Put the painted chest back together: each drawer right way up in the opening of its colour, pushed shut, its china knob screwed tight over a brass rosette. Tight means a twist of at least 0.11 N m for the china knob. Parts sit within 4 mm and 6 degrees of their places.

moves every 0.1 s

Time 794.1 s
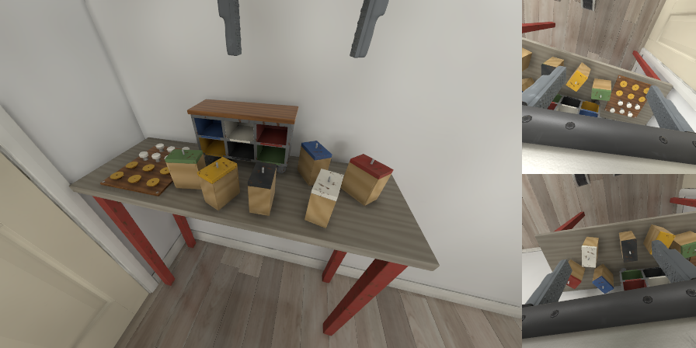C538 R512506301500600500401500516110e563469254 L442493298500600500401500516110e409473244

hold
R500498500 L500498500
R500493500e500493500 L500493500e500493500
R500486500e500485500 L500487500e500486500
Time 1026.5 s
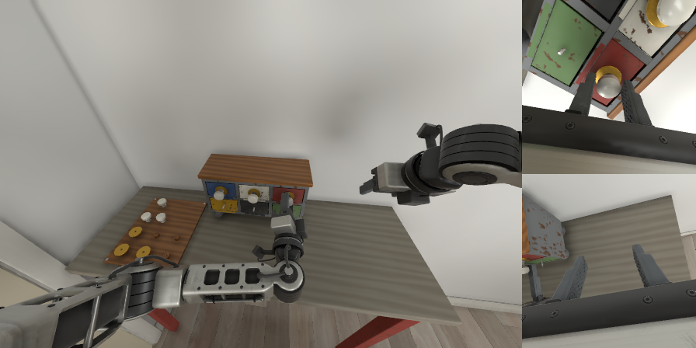C538 R574577326507583556599500489062e624515250 L523597339512500599462408504036e445596281

L500500500493500441500e502511483
L500500500493500440500
L500500500493500440500e503510483
L500500500493500440500
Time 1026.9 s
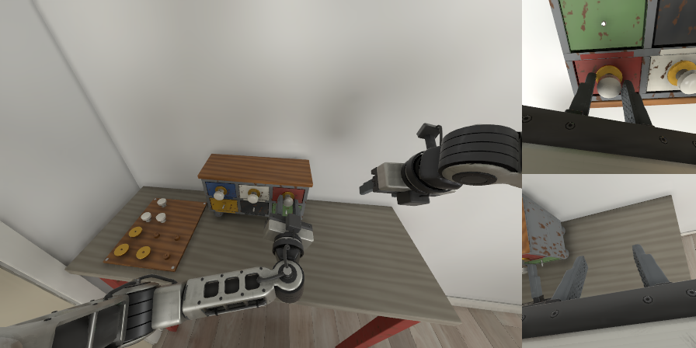C538 R574577326507583556599500489062e624515250 L523597339512500599402482511036e446601273

L500500500493500444488
L500501500496500465500e502504491
hold
L500500500500500498500
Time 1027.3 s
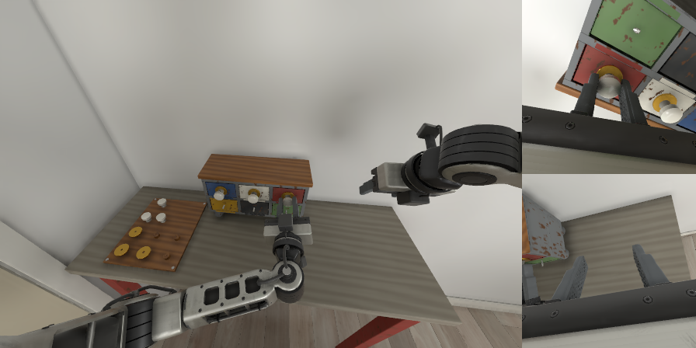C538 R574577326507583556599500489062e624515250 L524597339512500599404525511028e447603269

L500500500500500504500
L500500500503500525500
L500500500505500547500e496493515
L500500500507500558500
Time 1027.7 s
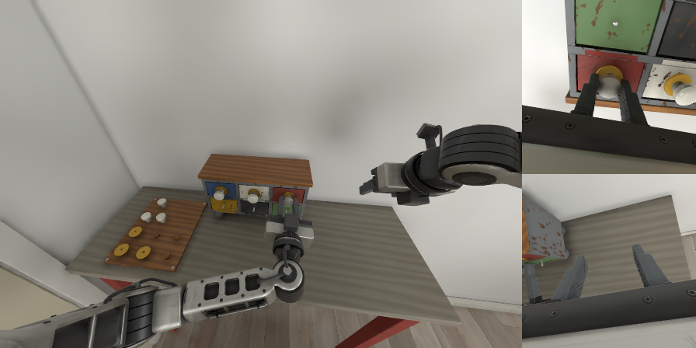C538 R574577326507583556599500489062e624515250 L524597339512500599403479511028e446602272

L500500500507500559500
L500500500507500560500e497489519
L500500500507500560500
L500500501507500560500
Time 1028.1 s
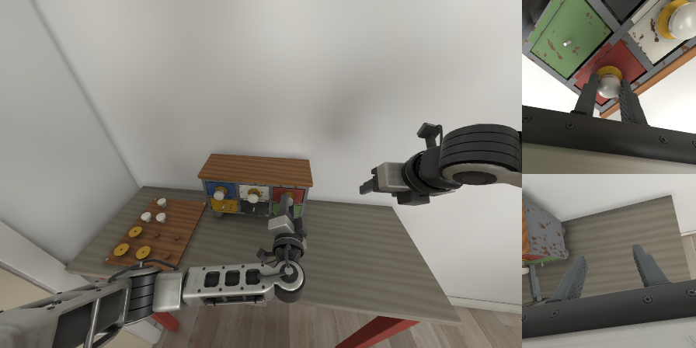C538 R574577326507583556599500489062e624515250 L524597339512500599446416506028e445597279

L500500501507500559500e499486519
L500500500507500560500
L500500500507500560500
L500500500507500560500e502483519
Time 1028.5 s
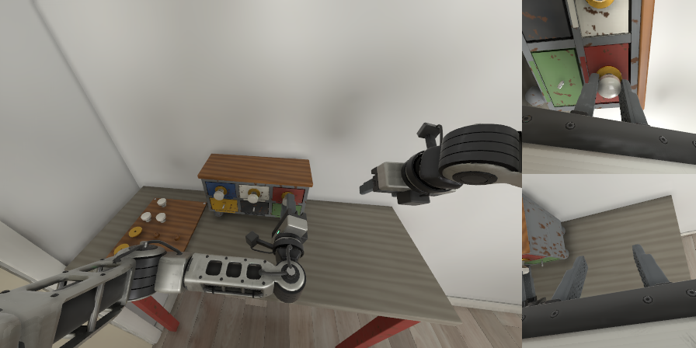C538 R574577326507583556599500489062e624515250 L523597339511500599541409495028e445591287

L500500501507501560500
L500500501507501559500
L500500500507500559500e506481517
L501499500507500560500
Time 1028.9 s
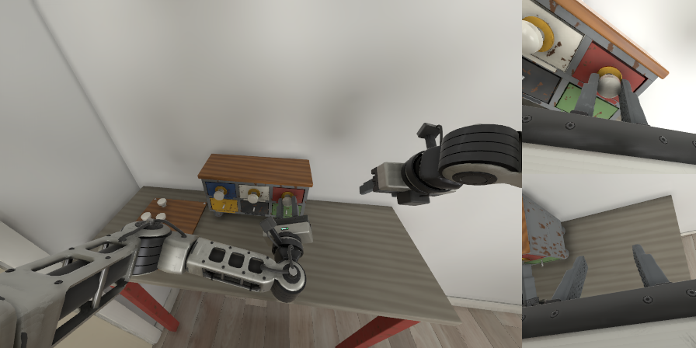C538 R574577326507583556599500489062e624515250 L523597339512500599596475489028e447584295

L501499500507500560500
L501500500507500559500e510477516
L500500501507500559500
L500500501507500560500
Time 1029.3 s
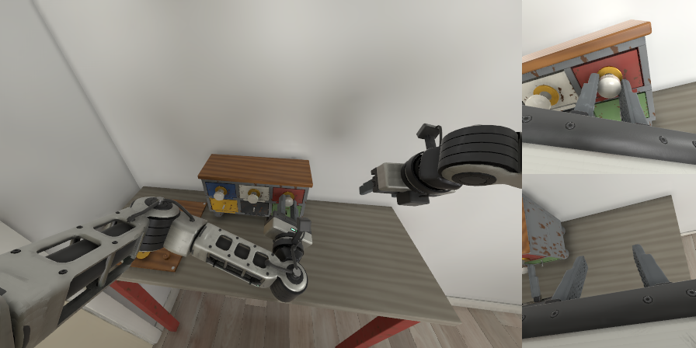C538 R574578326507583556599500489062e624515250 L524597339512500599580559491028e451574302

L500500500507501560500
L500500500507501560500
L500500500507500555500e517474511
L500500500504500535500
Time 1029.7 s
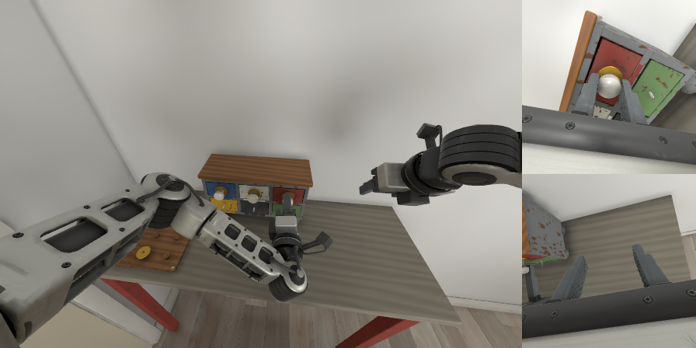C538 R574577326507583556599500489062e624515250 L523597339512500599511599499028e457563307

L500500500501500513500
hold
hold
L500500500500500499510
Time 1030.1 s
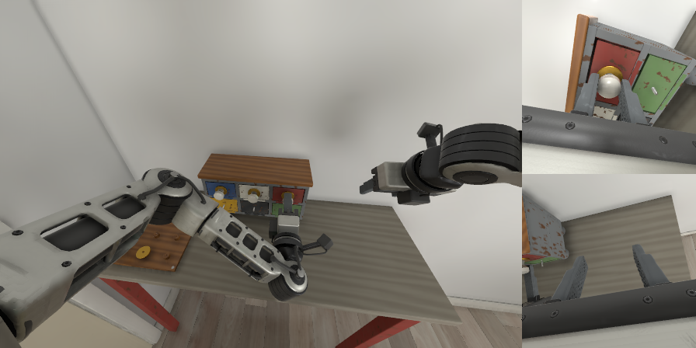C538 R574577326507583556599500489062e624515250 L523597339512500599506600499028e458561307

L500500500500500500508
L500500500499500496500
L501500500497500477500
L501500500495500456500
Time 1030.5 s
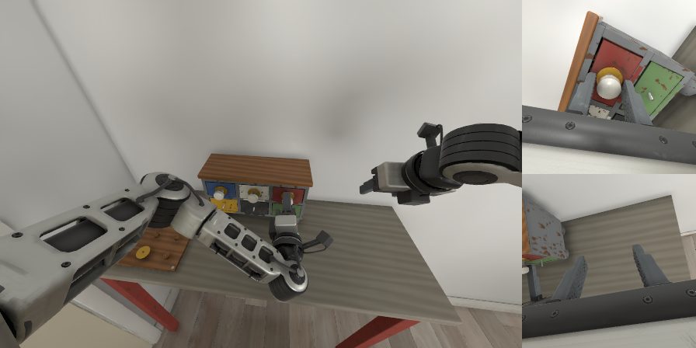C538 R574577326507583556599500489062e624515250 L524597339512500599520598498036e457563307

L500500500493500446500
L499500500493500445500
L499500500494500445500
L500500500494500444500
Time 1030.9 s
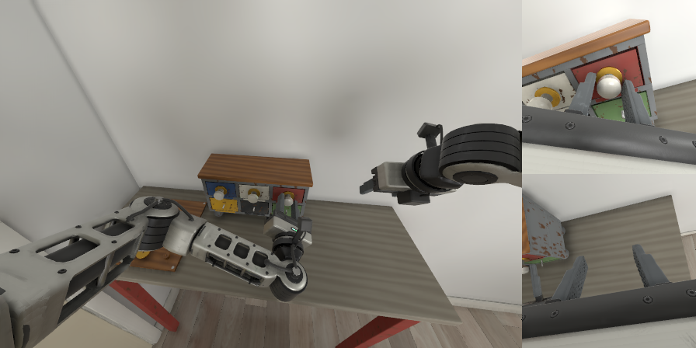C538 R574577326507583556599500489062e624515250 L523597339512500599589544489036e450574302

L500500500494500444500e491520486
L500500500494500444500
L500500500493500445500
L500500500493500445500e494518485
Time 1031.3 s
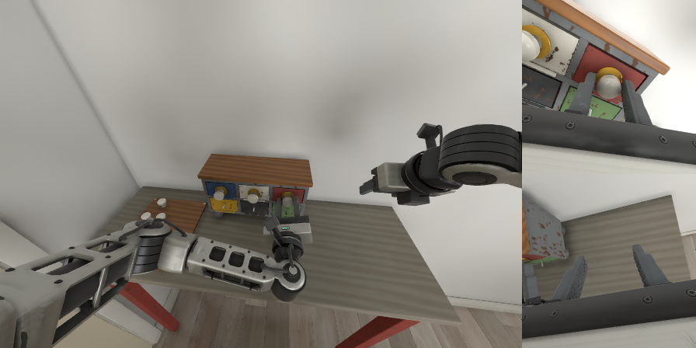C538 R574577326507583556599500489062e624515250 L523597339512500599592463489036e447583295

L500500500494500444500
L500500500494500444500
L500500499493500444500e497515484
L500500499493500444500
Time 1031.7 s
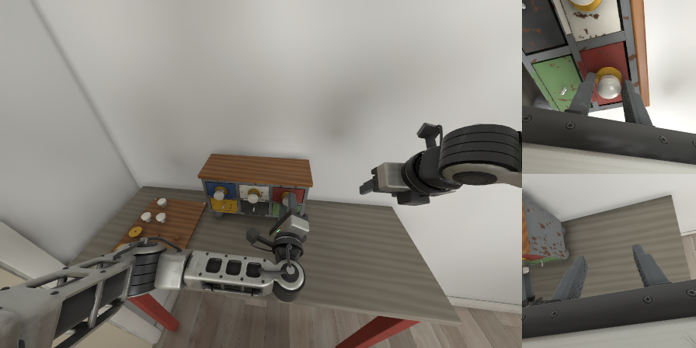C538 R574577326507583556599500489062e624515250 L523597339512500599534406496036e445590288

L501500500494500445500
L500500500494500449487e500512485
L500500500496500467500
hold
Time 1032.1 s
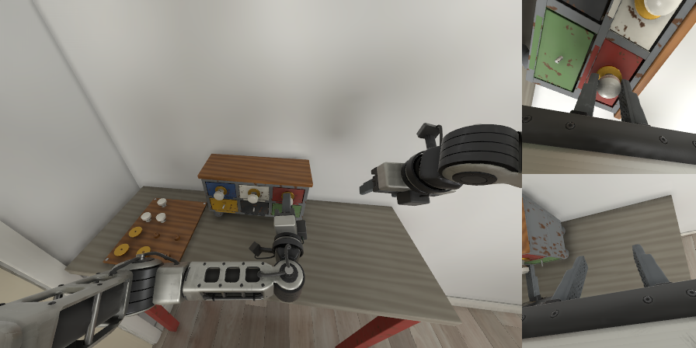C538 R574577326507583556599500489062e624515250 L523597339512500599475403503029e445595282

L500500500500500498500
L500500500500500504500
L500500500503500523500
L500500500505500544500e501489514
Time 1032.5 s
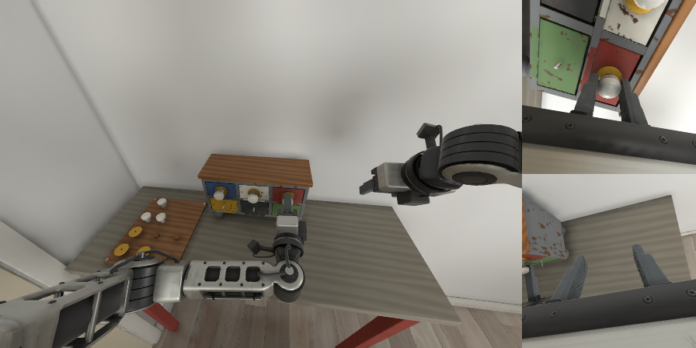C538 R574577326507583556599500489062e624515250 L524597339512500599498400500029e445595283

L500500500506500554500
L500500500507500556500
L500500500507500556500e503483518
L500500501507500556500
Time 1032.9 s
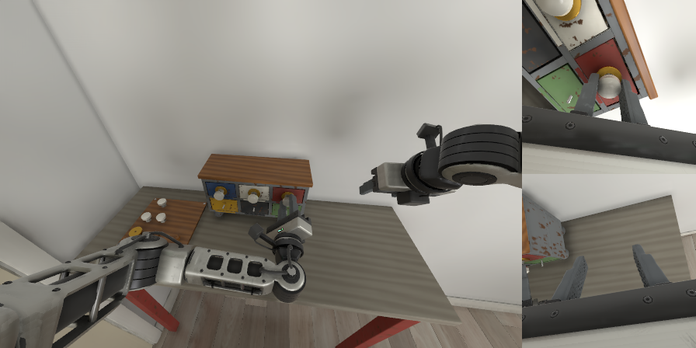C538 R574577326507583556599500489062e624515250 L524597339512500599564424492029e446588290

L500500501506500556500
L500501501506500556500e505482517
L500501500506500556500
L500501501507500557500
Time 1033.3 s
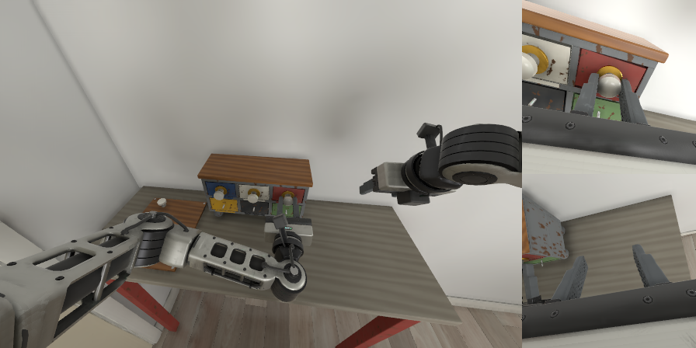C538 R574577326507583556599500489062e624515250 L524597339512500599599495488029e448580297

L500500501507500557500e510477515
L500500501507500557500
L501500501507500558500
L501500500507500558500
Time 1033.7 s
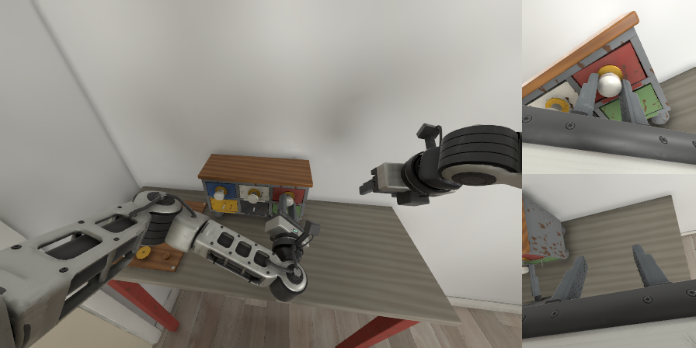C538 R574578326507583556599500489062e624515250 L523597339512500599563577493030e452572303

L501500500506500558500
L501500500506500554500
L501500500504501534500
L501501500501501514500
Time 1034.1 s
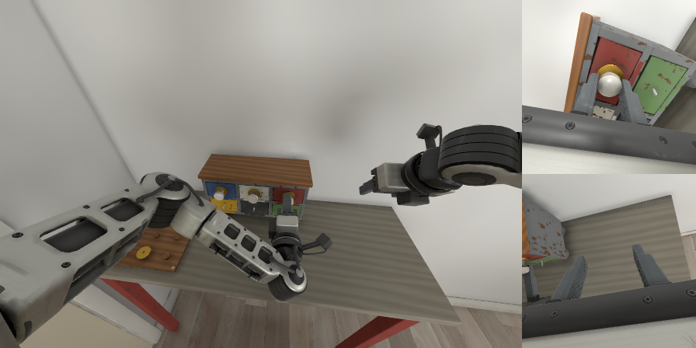C538 R574578326507583556599500489062e624515250 L523597339512499599508600500029e457563307

hold
hold
L502501500499500501516
hold
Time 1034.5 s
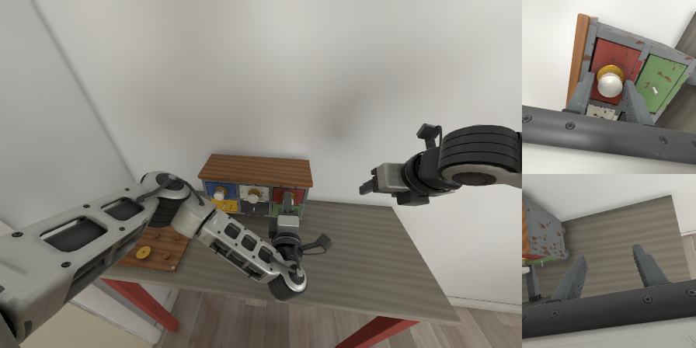C538 R574578326507583556599500489062e624515250 L523597339512500599506600499040e457563307

L501500500500500500500
L500500500
hold
hold
hold
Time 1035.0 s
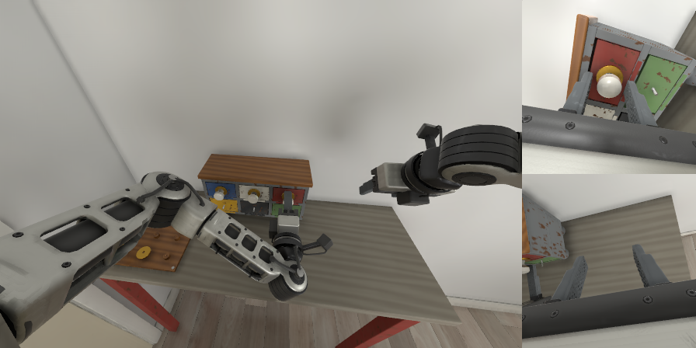C538 R574578326507583556599500489062e624515250 L523597339512500599506600499045e457563307

L499500492e503499500
L497500483499500499500
L491502475496500496500
L481505472492499492500
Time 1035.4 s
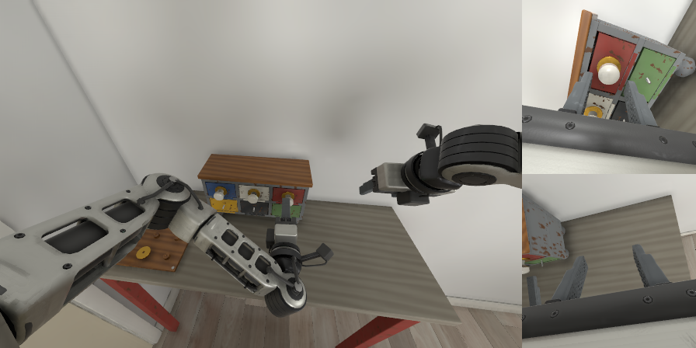C538 R574578326507583556599500489062e624515250 L522598333512502599508600497045e457564306

L465511480484498486500
L452516490476496480500
L446517498473493478500
L445517500472491479500
